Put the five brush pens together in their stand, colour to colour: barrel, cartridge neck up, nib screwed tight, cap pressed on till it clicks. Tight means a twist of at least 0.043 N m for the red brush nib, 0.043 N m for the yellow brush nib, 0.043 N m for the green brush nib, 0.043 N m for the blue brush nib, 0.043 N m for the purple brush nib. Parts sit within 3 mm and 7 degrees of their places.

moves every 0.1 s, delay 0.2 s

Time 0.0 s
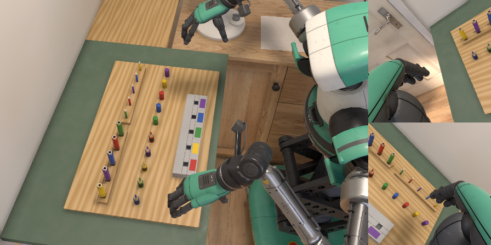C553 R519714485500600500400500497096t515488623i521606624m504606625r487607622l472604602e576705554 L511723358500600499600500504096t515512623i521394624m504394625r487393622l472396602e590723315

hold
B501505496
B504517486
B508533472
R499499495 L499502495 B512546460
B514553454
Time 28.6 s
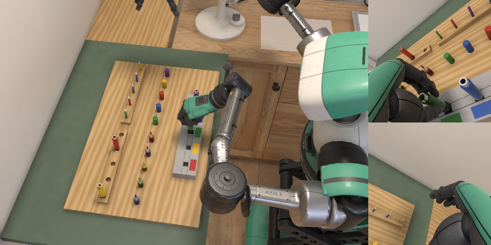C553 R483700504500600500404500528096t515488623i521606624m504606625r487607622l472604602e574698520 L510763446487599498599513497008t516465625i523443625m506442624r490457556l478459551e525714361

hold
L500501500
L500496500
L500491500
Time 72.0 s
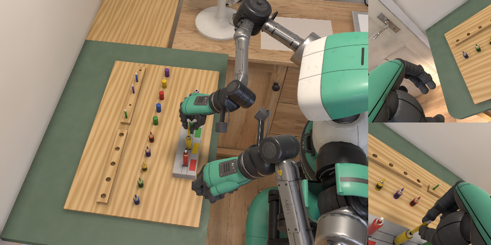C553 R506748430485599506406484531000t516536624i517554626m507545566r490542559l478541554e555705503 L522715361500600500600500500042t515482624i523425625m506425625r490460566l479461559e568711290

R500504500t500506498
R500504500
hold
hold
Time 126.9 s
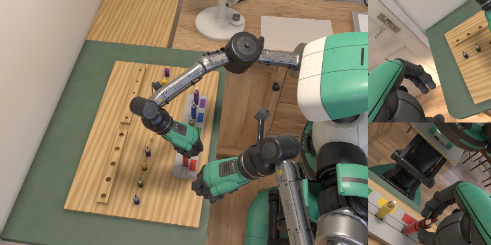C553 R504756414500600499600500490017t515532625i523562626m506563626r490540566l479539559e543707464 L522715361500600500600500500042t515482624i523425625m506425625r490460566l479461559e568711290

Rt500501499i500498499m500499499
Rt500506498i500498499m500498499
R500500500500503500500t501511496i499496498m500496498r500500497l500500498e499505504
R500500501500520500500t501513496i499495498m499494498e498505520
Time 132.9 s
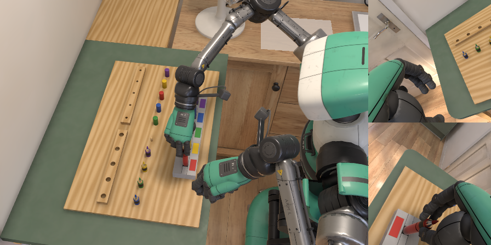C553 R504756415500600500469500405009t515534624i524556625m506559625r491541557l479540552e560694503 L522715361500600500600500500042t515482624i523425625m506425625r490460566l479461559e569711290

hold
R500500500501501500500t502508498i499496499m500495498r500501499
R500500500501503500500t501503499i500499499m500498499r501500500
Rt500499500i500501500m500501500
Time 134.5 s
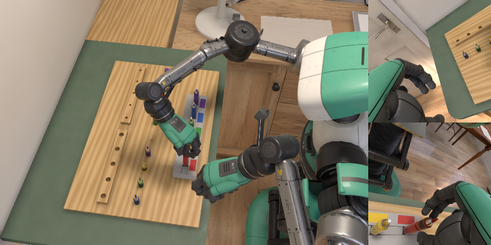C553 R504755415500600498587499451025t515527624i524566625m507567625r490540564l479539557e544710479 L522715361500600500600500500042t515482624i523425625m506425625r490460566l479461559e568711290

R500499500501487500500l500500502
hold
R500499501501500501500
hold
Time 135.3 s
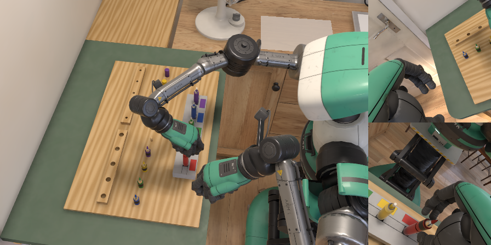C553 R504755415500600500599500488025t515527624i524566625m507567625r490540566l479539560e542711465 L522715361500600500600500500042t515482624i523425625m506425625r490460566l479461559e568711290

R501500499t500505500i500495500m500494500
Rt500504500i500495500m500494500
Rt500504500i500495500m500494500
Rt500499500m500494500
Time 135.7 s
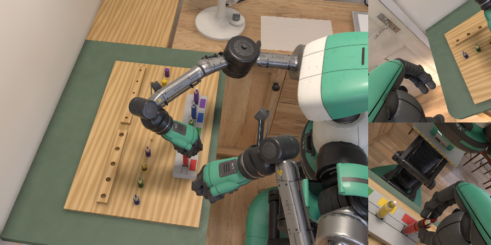C553 R504755414500600500600500491013t515532624i524561625m507561626r490540566l479539560e542711464 L522715361500600500600500500042t515482624i523425625m506425625r490460566l479461559e568711290

R500500500500503500500t501505498i499499499m500498498r500500499
R500500500500520500500t501510497i499498499m499498498r500500497l500500498
R500500501500539500500t502515495i499497498m499497497l501500497e504494540
R500500502500551500500t501512497i499495499r500500497
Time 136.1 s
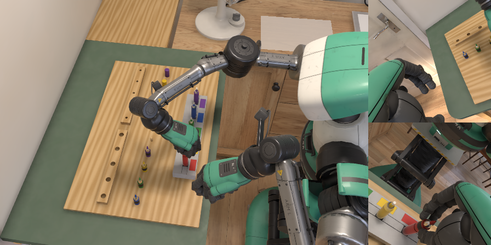C553 R504755414500600500599500487011t515532624i524558625m507557626r490540566l479539560e542711464 L522715361500600500600500500042t515482624i523425625m506425625r490460566l479461559e568711290

R501500502500553499500i499494498m500495498r500500497l501501497
R501499501499553499500r500500497
R500500500499553500500r500500497l500500498
R500500500499553500500r500500497l500500498
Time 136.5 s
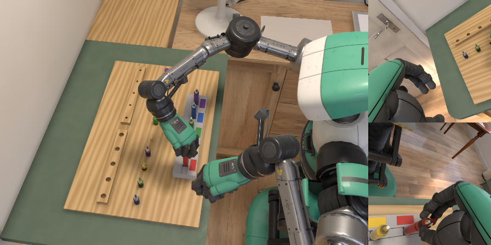C553 R504756415500600501569501427009t515534624i524559625m506558625r491540562l479540556e545709482 L522715361500600500600500500042t515482624i523425625m506425625r490460566l479461559e568711290

R501500500499553500500
R501501500499553500500r500501497l500501498
R501501500499550500500
R501500500499532500500
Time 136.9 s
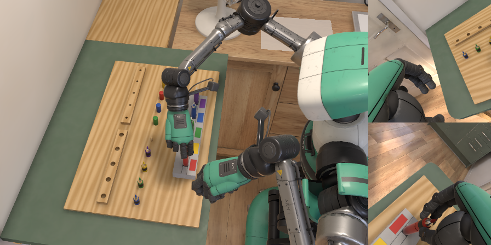C553 R504756415500600500501500400009t514534624i524558625m506558625r491540559l479540554e554702500 L522715361500600500600500500042t515482624i523425625m506425625r490460566l479461559e568711290

R501500500499513500500r499501499l500501498
hold
hold
Rr500501499
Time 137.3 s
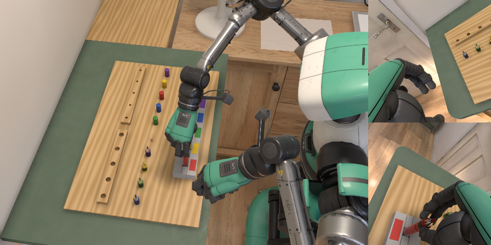C553 R504756415500600499464499407009t514534624i524558625m506558625r490541557l479541552e561692503 L522715361500600500600500500042t515482624i523425625m506425625r490460566l479461559e568711290

R500500500500501500500t501507498i499497499m500497499
R500501499500503500500t500501500i500499500m500499500r500500501
R500501499500503500500t500499500i500501500m500501500r500499501
Rt500498500i500502500m500502500
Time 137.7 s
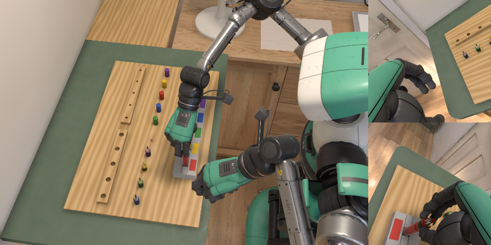C553 R504756415500600499463499407009t514534624i524559625m506558625r490542556l478541551e561692503 L522715361500600500600500500042t515482624i523425625m506425625r490460566l479461559e568711290

R500500500501493500500t500498500i500503500m500503500
R500500500501474500500t500498500i500503500m500503500
R499499501500457500500t500495500i500506500m500507500r500500502l500499502
R499499501499449500500t501496500l500498505
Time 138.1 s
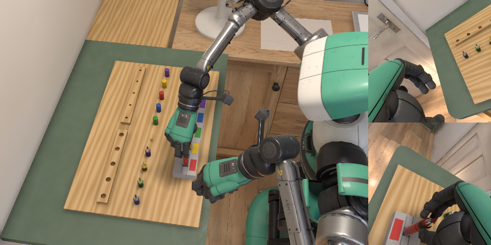C553 R504756414500600500468500405014t514532624i524561625m506560625r490541557l478541551e561692503 L522715361500600500600500500042t515482624i523425625m506425625r490460566l479461559e568711290

R499499500499447501500r500499506l500499504
R500499499500447501500r500499504e475519460
R501499499500447501500l501499503
R501499499500447501500i499500500r500500502
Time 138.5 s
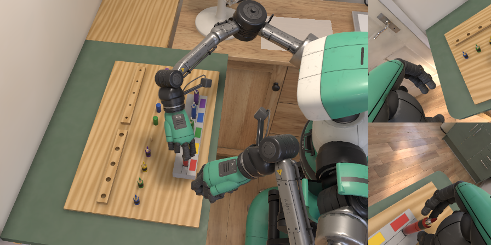C553 R504756415500600499537499407024t515528624i524566625m506567625r490540561l478540555e551706497 L522715361500600500600500500042t515482624i523425625m506425625r490460566l479461559e568711290

R500500499501448501500r500500502l501499503
R499500500501448501500r500500502l500500502
R500499499501455500500r500500502
R501499499501474500500l500500501
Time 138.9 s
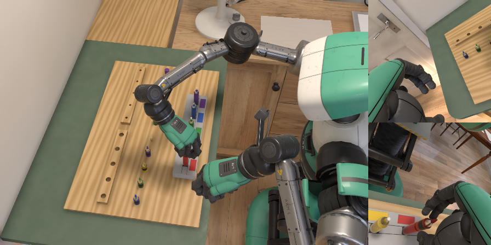C553 R504756415500600499590500456024t515527624i523567625m506567625r490540564l479539558e543711478 L522715361500600500600500500042t515482624i523425625m506425625r490460566l479461559e568711290

hold
R500499502501499501500
R499499501
hold
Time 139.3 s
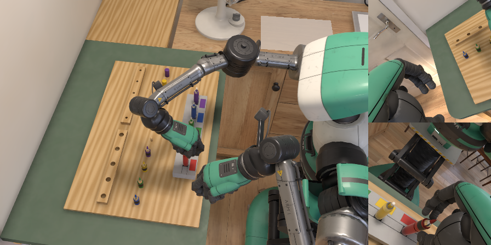C553 R504756414501600499599499487024t515527624i523567625m506567625r490540566l479539559e542712465 L522715361500600500600500500042t515482624i523425625m506425625r490460566l479461559e568711290

R500500499
hold
Rt500502500i500499500m500498500
R500499501500499500500t500505500i500495500m500495500
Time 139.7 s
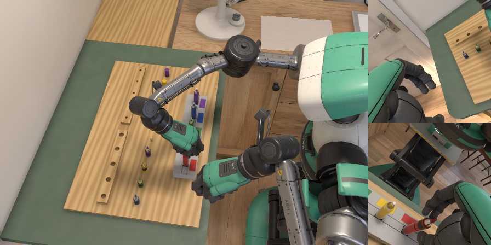C553 R504756414500600499599500488024t515527624i523567625m506567625r490540566l479539559e542712465 L522715361500600500600500500042t515482624i523425625m506425625r490460566l479461559e568711290

R501500501500497500500t500505500m500495500
R501500501500497500500t500505500i500495500m500495500
Rt500504500i500495500m500495500
Rt500504500i500495500m500495500
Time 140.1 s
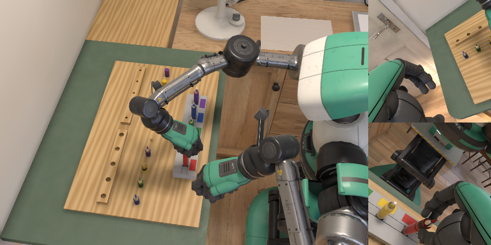C553 R504756415500600499599500490016t515532624i523562625m506562625r490540566l479539559e542712465 L522715361500600500600500500042t515482624i523425625m506425625r490460566l479461559e568711290

Rt500500499i500495500m500494500
Rt500502499i500499499m500499499
R500500500500501500500t501507498i500498499m500498498
R500500500500516500500t501513497i499498499m500497498r500500497l500501498
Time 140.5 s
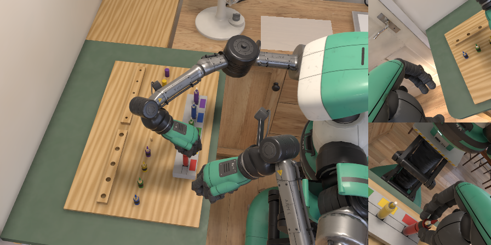C553 R504756415500600499600500491011t515532625i524558626m506558626r490540566l479539559e542712465 L522715361500600500600500500042t515482624i523425625m506425625r490460566l479461559e568711290

R500500500500536500500t501514496i499496499m500495498l501500497e503495535
R500499501500549500500t501512496i499495498r500500497l501501497
R501499501500553500500t501510497i499494498m499493497r500500497l501501498
R501500501500553499500r500500497l500500498
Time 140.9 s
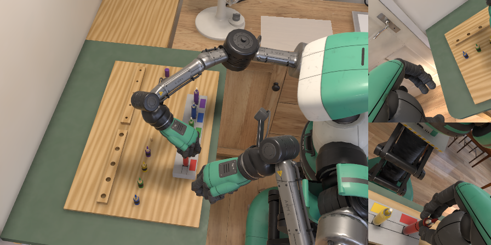C553 R504756415500600500592500460009t515535624i524559626m507559626r490540563l479539557e542711471 L522715361500600500600500500042t515482624i523425625m506425625r490460566l479461559e568711290

R500500501499553499500l500500498
R500500500499553500500t501511497m500494498r500500497l500500498
R501500500499553500500
R501500500499553500500m500495498r500501497l500501498
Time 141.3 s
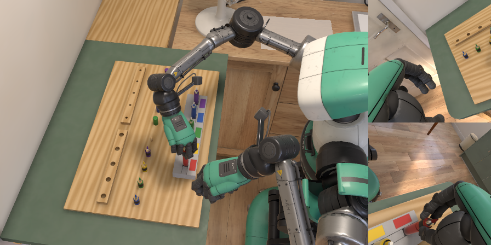C553 R504756415500600500541500409008t515535624i524558625m506558625r490540560l479540554e548707492 L522715361500600500600500500042t515482624i523425625m506425625r490460566l479461559e569711290

R501500500499552500500e529458514
R501500500499536500500
R501500500499516500500r499501499l500501499
hold
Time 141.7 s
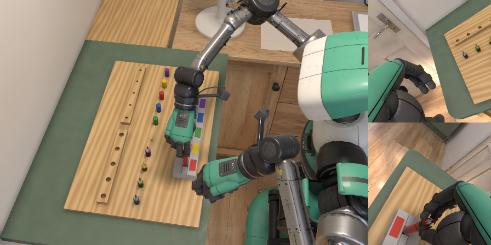C553 R504756415500600500470500404008t515535624i524558625m506558625r491541557l479541552e559696503 L522715361500600500600500500042t515482624i523425625m506425625r490460566l479461559e568711290

hold
Rr500502499
R500500500500500500500t500508497i499496498m500496498r500501499
R500500500500502500500t500503499i500499499m500499499r500500499
R500500500500504500500t500499500i500501500m500501500r500499501
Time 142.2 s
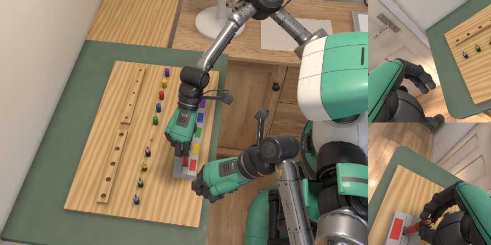C553 R504756415500600499464499407008t515535624i524558625m506558625r490542556l478542552e561691503 L522715361500600500600500500042t515482624i523425625m506425625r490460566l479461559e568711290

Rt500499500i500501500m500501500
R501500500500498500500t500498500i500502500m500502500
R500500500501480500500t500498500i500503500m500502500
R499500500501461500500t500494500i500506500m500506500r500500501l500499501
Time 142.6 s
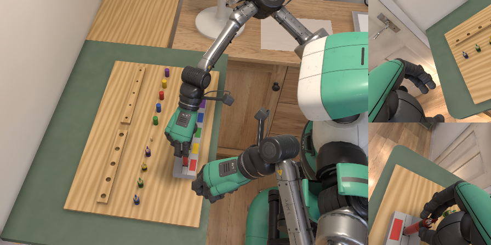C553 R504756415500600499461499408011t515533624i524559625m506559625r490541557l478542551e562690503 L522715361500600500600500500042t515482624i523425625m506425625r490460566l479461559e568711290

R499500500500450500500i500506500m500507500r500499504l500498504
R500499500499447500500m500505500r500499503l500499503
R500499500499447501500r500499507l501498503
R500499499500447501500r500500505l501499504
